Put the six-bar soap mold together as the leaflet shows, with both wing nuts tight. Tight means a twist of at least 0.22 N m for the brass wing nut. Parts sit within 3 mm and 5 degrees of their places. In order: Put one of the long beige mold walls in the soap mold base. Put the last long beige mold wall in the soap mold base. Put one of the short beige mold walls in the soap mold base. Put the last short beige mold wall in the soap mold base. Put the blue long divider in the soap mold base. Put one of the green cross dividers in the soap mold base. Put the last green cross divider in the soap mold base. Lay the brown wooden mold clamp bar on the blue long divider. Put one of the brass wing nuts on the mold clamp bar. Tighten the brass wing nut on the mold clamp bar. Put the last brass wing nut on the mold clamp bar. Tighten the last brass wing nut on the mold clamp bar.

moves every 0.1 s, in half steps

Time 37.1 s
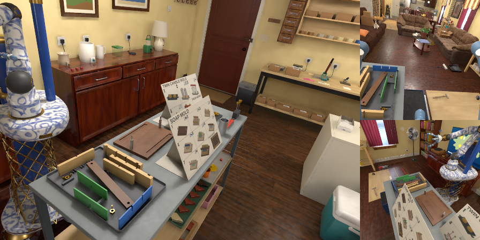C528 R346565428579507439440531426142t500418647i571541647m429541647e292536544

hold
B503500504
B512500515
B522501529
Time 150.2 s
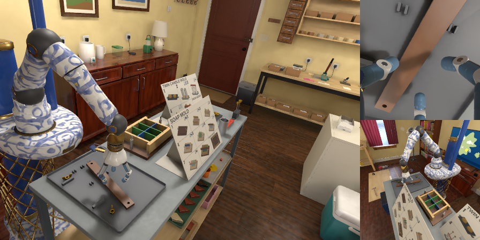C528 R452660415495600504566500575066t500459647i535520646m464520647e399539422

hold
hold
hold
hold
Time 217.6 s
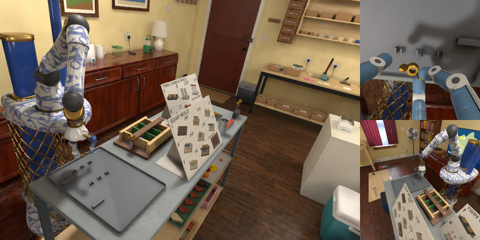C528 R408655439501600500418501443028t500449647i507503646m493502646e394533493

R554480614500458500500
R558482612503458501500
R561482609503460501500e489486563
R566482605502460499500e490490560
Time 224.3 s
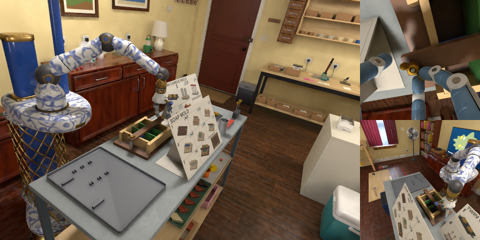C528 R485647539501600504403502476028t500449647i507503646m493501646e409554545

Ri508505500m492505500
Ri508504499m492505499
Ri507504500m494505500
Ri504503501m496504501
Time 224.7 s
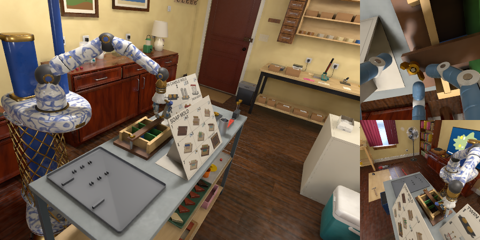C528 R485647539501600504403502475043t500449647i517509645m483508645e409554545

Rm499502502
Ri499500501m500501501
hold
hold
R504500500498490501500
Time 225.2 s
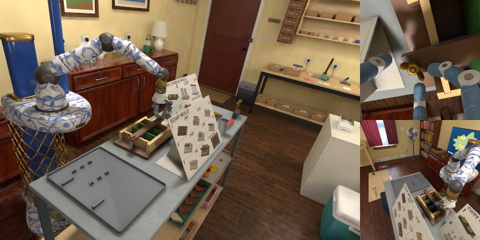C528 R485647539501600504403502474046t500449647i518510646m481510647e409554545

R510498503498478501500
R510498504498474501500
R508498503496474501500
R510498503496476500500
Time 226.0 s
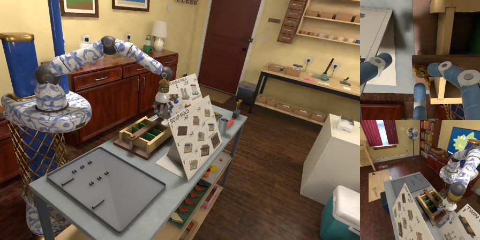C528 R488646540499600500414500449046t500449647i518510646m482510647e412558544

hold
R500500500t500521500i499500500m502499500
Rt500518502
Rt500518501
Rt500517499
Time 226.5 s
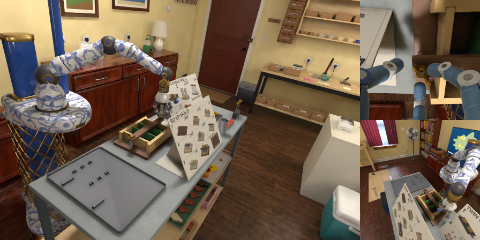C528 R489646540499600500414500449032t500467648i517510646m483509647e412558544

hold
hold
hold
hold
hold
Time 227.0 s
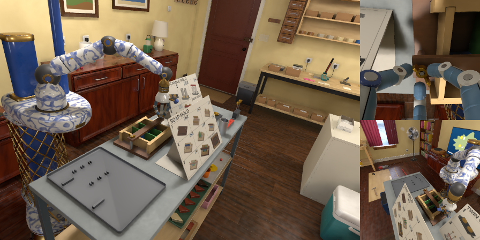C528 R488646540499600500414500449023t500480647i517510646m483509647e412558544

R500500496
R500500489
R500500483
R500500478t500501500
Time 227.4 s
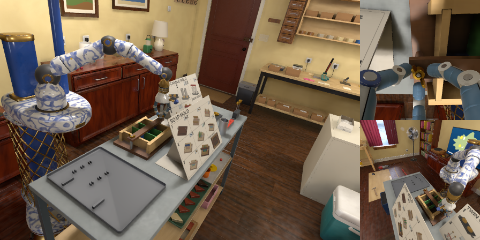C528 R488646538499600501414500449025t500479647i517510646m482508647e412557543

R500500472t500503500m502502500
R500500468500500500500t500505499m504504500
R500500468t500508498m506507499
R500500474t500508497m508508498
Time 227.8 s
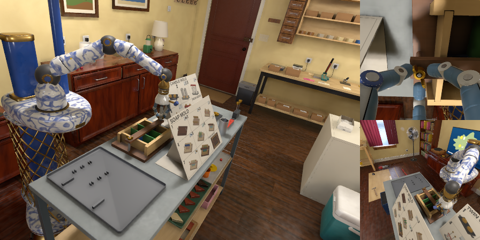C528 R489646533500600501414500449023t500482647i517510646m482509647e413557541

R501500480t500506496m509507497
R500498485t500502497e501502502
R499498492
R498498501
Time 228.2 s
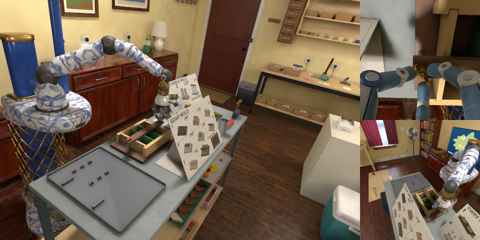C528 R489647531499600501414500449019t500486644i517510646m487514645e413557541

Rt500491505m494492502
Rt500493504m490489502
Rt500496503m489489503
Rt500501500m498498501
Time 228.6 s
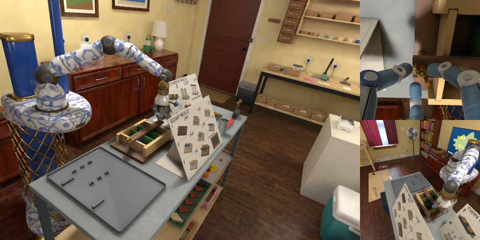C528 R489646531499600501414500449026t500480647i517510646m478503648e413557541

Rm503504499
Rt500501499m505506498
R500496500t500498500i501501501m502505499
R500490500t500498500
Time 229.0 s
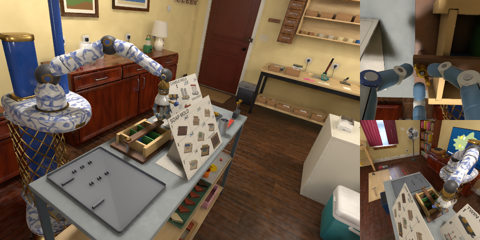C528 R489646531499600501414500449025t500480647i518510647m482509647e413557541

R500484500i501500500
R500478500
R498482501500486500500
R493492499500464500500
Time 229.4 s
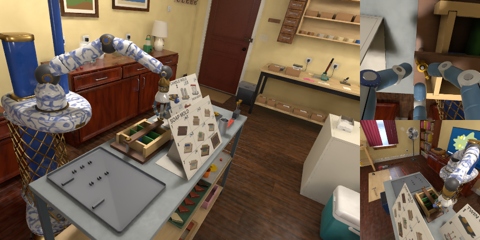C528 R488642531500600501419500442026t500479647i518510646m482510647e412555540

R491498495500436500500
R493498492500410500500
R496498491500394500500
R496498491501388502500
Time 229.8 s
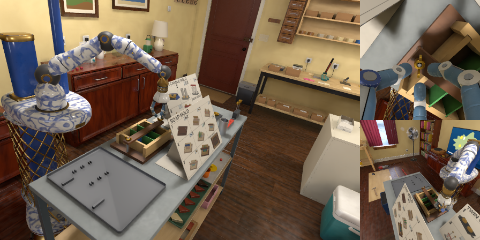C528 R487642529500600501476501403026t500479647i518510646m482510647e411551536

R499500492499388503500
R501500493500388500500
R502498495500388500500
R505498496500388500500
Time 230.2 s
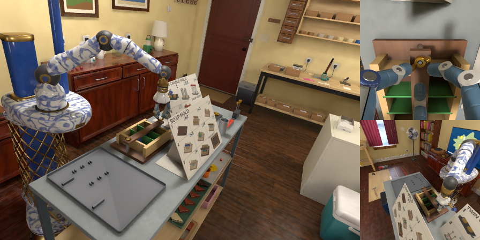C528 R487642528500600500558500418026t500479647i518510646m482510647e412550530

R509500496501388502500
R510500498501388502500
R509500501500388500500e507506484
R508500503500388500500
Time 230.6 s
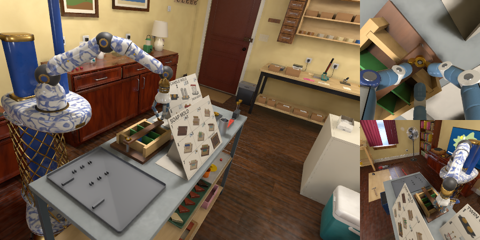C528 R490642528500600499600500491026t500479647i518510646m482510647e413551525

R509498507500388500500
R507498506500390500500
R503500507500388500500
R504500509500388500500
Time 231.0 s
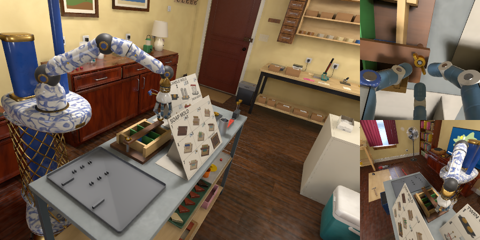C528 R491642529500600500572500569026t500479647i518510646m482510647e414552520

R502500510500388500500
R499500509500388500500
R497498510500388500500
R495498509500390500500
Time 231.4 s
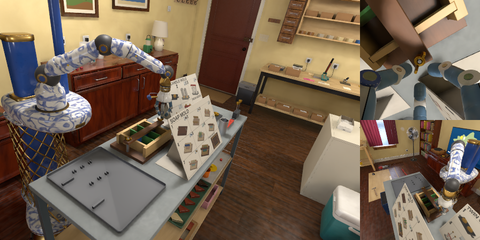C528 R491641531501600500495500600026t500479647i518510646m482510647e415552515

R492500507500390500500
R491500506500388500500
R491500504498388501500
R490500502500388500500
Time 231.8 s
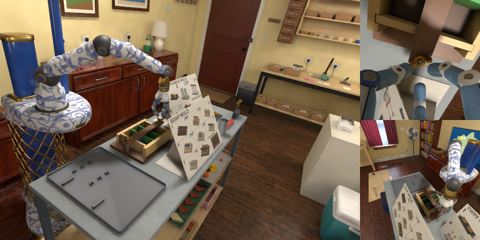C528 R489641533501600500421501562026t500479647i518510646m482510647e415552510

R489500500500388500500
R490500497500388500500
R492504497500402500500
R494510496501424502500
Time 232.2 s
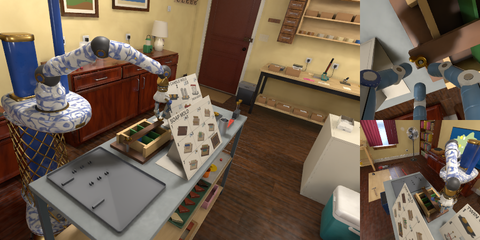C528 R487642532500600501401501488026t500479647i518510646m482510647e415553504

R497516497501450502500
R497522499500474500500
R500518500500504500500
R503508501500538500500
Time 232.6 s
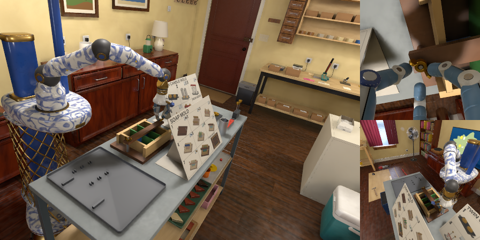C528 R487646532500600501402500479026t500479647i518510646m482510647e416555503

R505504502499572498500
R508500503499596498500e497490531
R508498503500610500500
R510500503500614500500t500500499i499501500
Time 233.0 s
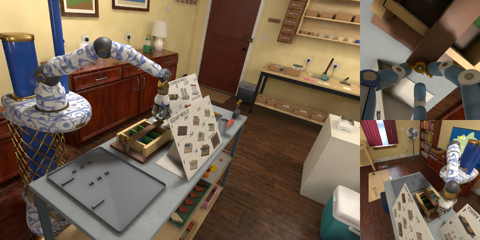C528 R488646532500600501409500541027t500479647i519510647m482510647e416554508

R510500498500614500500
R507500497500612500500i498501500
R507500495499612498500
R508500493499614498500i497501500
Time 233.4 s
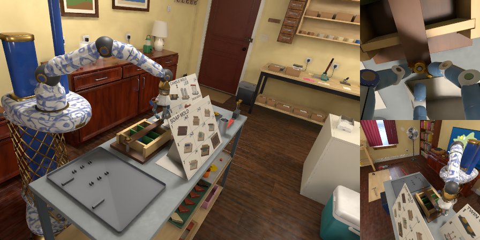C528 R490647532501600500483500598027t500479646i519510647m482510647e416554514

R505498491500614500500
R503500492500614500500
R501500491500614500500t500500501
R500500489500614500500
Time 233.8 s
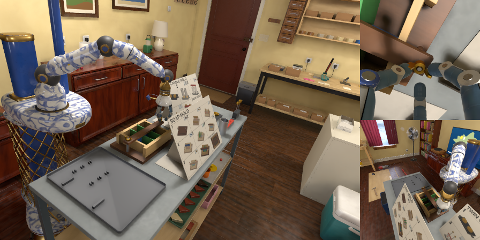C528 R491647530500600500564500577026t500479646i518511647m482510647e416554519

R496500491500614500500i498500499
R494500491499614498500
R493500492499614498500i498500499
R491500493500614500500
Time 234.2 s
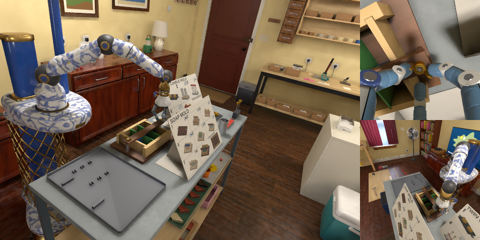C528 R490647528500600499600500500026t500479647i518511647m482510647e415553523

R491500495500612500500
R490500497500612500500e491498532
R489500500500614500500
R488500503499614498500i497499499
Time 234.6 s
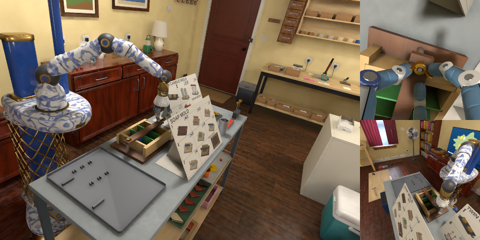C528 R488647528499600500565500424026t500479647i519511647m482510647e414553529

R491500504499614498500
R491498506500614500500
R492498507500614500500
R495500509500614500500
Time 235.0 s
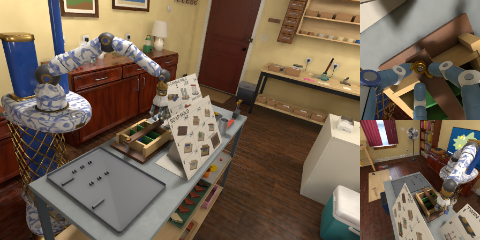C528 R486647529499600500483500401027t500479647i519511647m482510647e412553535

R497500510499612498500
R500498511499612498500i496499498
R500498511502614499500
R502500510502614499500
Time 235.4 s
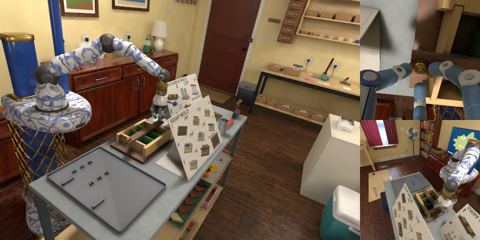C528 R486647531500600501414501449027t500479647i519511647m482510647e411555541

R504500509500600500500
R505498507500578500500i495499499
R503488503500540500500
R500470500499496498500
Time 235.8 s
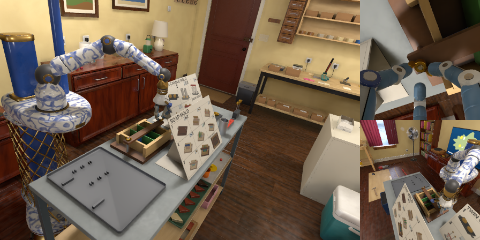C528 R487645532500600501400500492026t500479647i519510647m482510647e411557545

R497468499499480498500i495499498
R497482499498488501500i497499499
Ri502500501
Ri503501501
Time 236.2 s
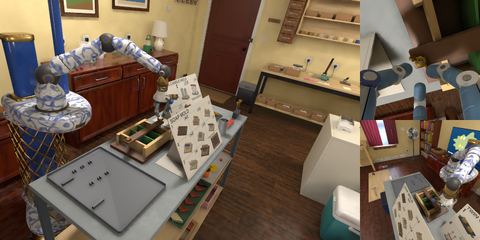C528 R487642532500600500401500484024t500479647i516510646m482510647e410555544

Ri503501501
R499500498500486500500e501502502
R497500499501466502500
R497500497501440502500
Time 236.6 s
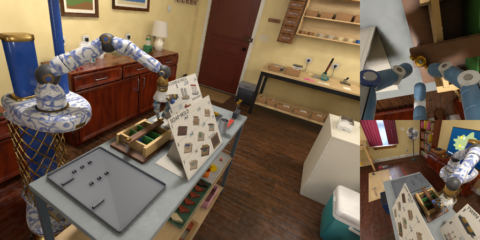C528 R486642532500600501406500466025t500479647i518510646m482510647e410555544

R497500493500412500500
R496500491500396500500
R496500491500392500500
R500500489500392500500
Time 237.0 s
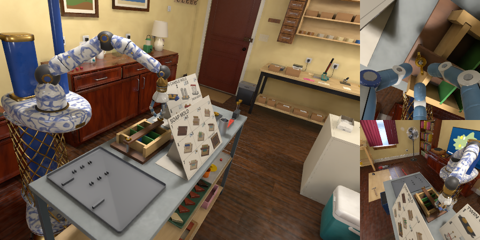C528 R486642530500600500448500414025t500479647i518510646m482510647e410552539

R503500490499394503500
R505498491499394503500
R506498493500392500500e504496479
R506498493500392500500
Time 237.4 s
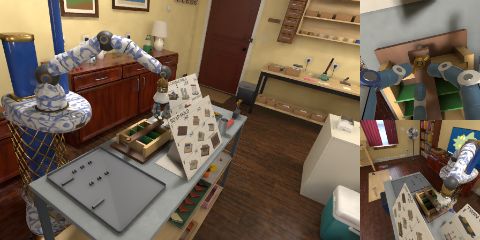C528 R487642528500600499537499407025t500479647i518510646m482510647e411550533

R507500495501392502500
R509500496501392502500
R510500498500392500500
R509498501500392500500
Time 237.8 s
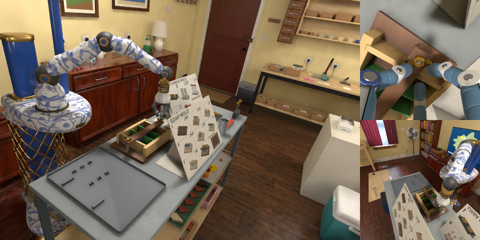C528 R489642528500600499594500465025t500479647i518510646m482510647e413551527

R508500503501394502500
R506504504501406502500
R505510502500426500500
R503516503500452500500
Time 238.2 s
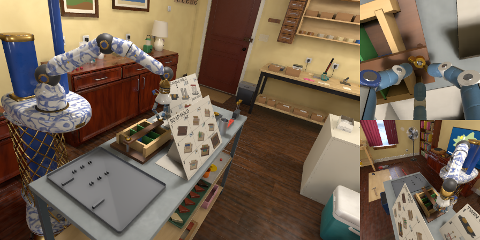C528 R491643528500600499596500528025t500479647i518510646m482510647e414552523

R501522502500476500500
R500520500500506500500
R497510497500538500500
R494502496500570500500
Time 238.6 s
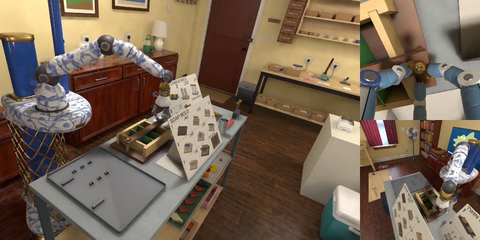C528 R490647528500600499599500514026t500479647i518510647m482510647e415553523

R492500497501596497500
R490500497499610498500
R489500500500614500500e492498533
R490500502500614500500
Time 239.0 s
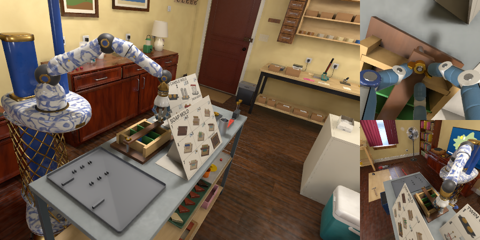C528 R488647527500600499584500445026t500480647i518511647m482510647e414552528

R491500504499614498500t500499500
R491500506499614498500
R492498507500614500500
R495500509502614499500
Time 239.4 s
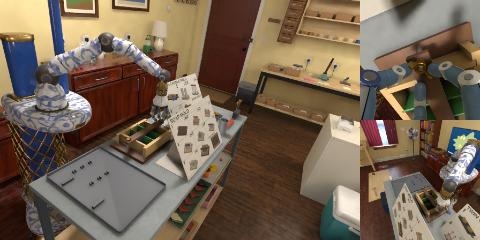C528 R486647529499600500501500400026t500479647i518511647m482510647e412553535

R497500510499614498500
R497500510500614500500t500498500
R500500511500614500500
R504500509500614500500
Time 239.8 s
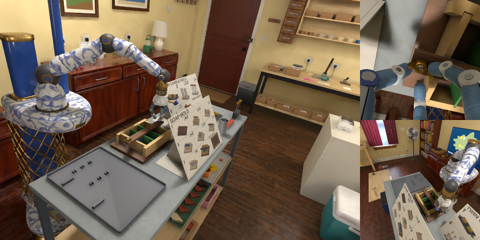C528 R486647531499600501424500435027t500479646i519511647m482510647e411555541

R506500509499614498500t500499500
R505500507499602498500e499520529
R504500505500578500500i498500499
R503490501500540500500
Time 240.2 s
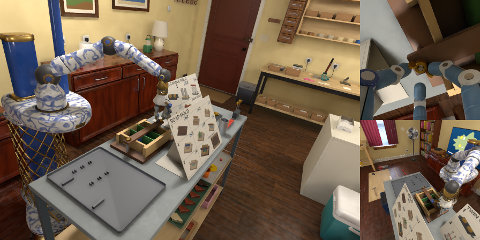C528 R487647532500600501400500497027t500478646i520510647m482510647e411559546

R499472498500498500500
R497468499500480500500t500501500i497500499
R497484499500486500500i499500500
hold
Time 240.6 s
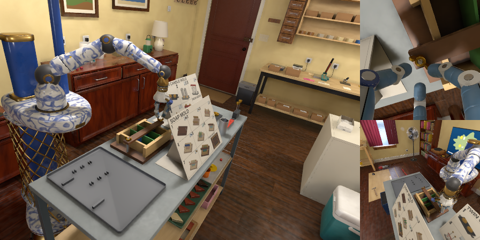C528 R487643532500600501401500489026t500479646i517511646m482510647e410556545

R500500500
Ri501500500
R499500498500488500500
R497500497500466500500
R496498495500438500500
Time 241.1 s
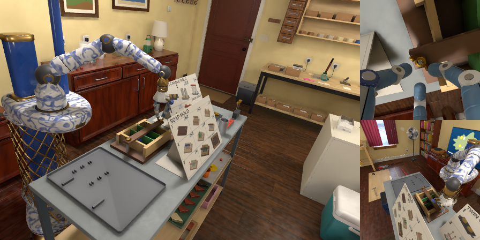C528 R487643532500600501403500477026t500479646i518511646m482510647e410556545

R497498493500412500500
R497498493500398500500
R496498491500394500500
R498498490499392503500
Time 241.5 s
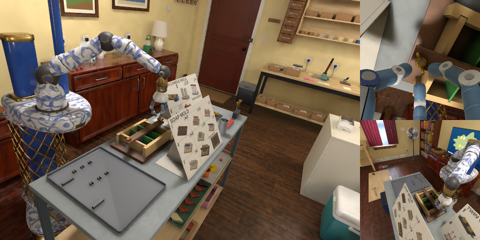C528 R486642530500600500444500417026t500479646i518511646m482510647e410552539

R503498490499394503500
R505500491500394500500e504496479
R505500491500392500500e503496480
R506498493500392500500e506496476
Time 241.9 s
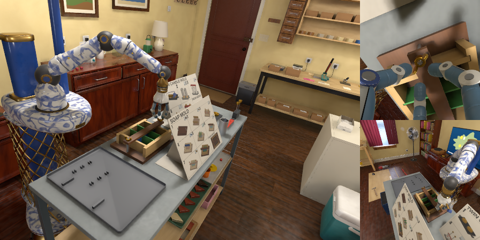C528 R487642528500600499522499402026t500479646i518511646m482510647e411551534

R507498495501394502500
R507500497501394502500
R510500498500392500500
R511498500500392500500
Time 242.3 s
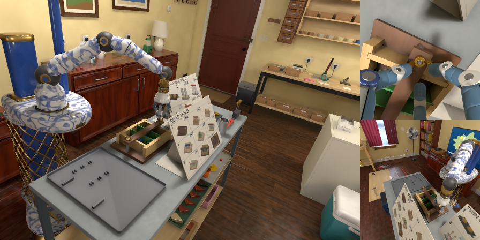C528 R489642528500600499587500450026t500479646i518511646m482510647e413551528

R507500501500394500500
R506504504500406500500
R505510502500428500500
R503518503500452500500
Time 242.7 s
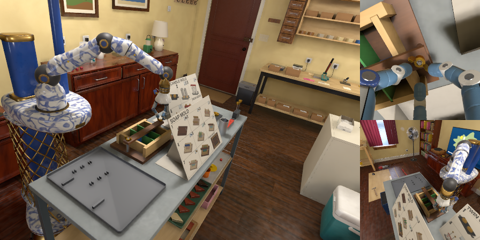C528 R490643528501600499598499517026t500479646i518511646m482510647e414552524

R501522502500474500500
R499518498500504500500
R497510497500540500500
R495502498500570500500
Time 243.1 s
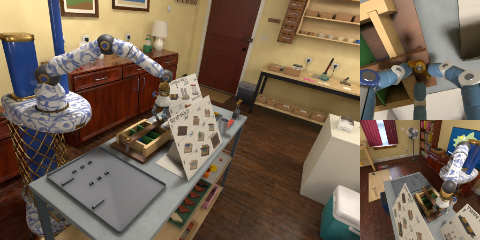C528 R490647528501600499598500521026t500479646i518511646m482510647e415553524

R492500497500594500500
R491500499500608500500
R489500500500612500500
R490500502501612497500
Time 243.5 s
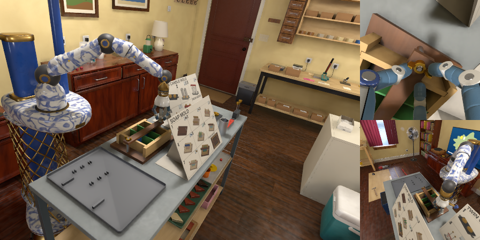C528 R488647527499600499581500441026t500479646i519511646m482510647e414553529

R491498506499612498500e491500536
R492500507500612500500
R495500509500612500500
R494500507500612500500t500499501
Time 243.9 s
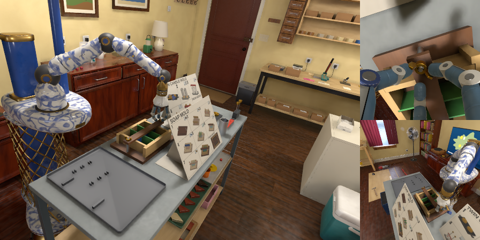C528 R486647529499600500508500400026t500480646i519511646m482510647e412553536

R497500510499614498500
R499500509499614498500
R499500509500612500500
R503500507500612500500
